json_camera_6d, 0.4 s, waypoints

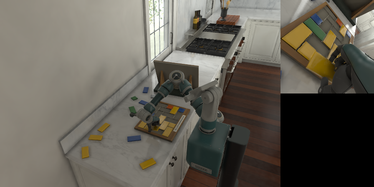R 89 247 1502, 17 86 49, 44 -51 74, 26, tips 16 19 107, 16 75 107, 6 45 63, -10 41 57, -22 41 51. Base. Camera 1110, -6 -83 -55
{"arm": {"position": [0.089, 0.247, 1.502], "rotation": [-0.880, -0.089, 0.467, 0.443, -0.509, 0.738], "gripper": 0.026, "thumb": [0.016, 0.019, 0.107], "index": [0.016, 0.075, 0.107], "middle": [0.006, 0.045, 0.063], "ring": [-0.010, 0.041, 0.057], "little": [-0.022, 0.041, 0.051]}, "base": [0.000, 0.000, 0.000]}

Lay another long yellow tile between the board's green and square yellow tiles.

{"arm": {"position": [0.098, 0.207, 1.572], "rotation": [-0.831, -0.027, 0.555, 0.493, -0.499, 0.713], "gripper": 0.011, "thumb": [0.017, 0.034, 0.103], "index": [0.018, 0.060, 0.102], "middle": [0.006, 0.045, 0.063], "ring": [-0.011, 0.044, 0.055], "little": [-0.022, 0.042, 0.051]}, "base": [0.000, 0.000, 0.000]}
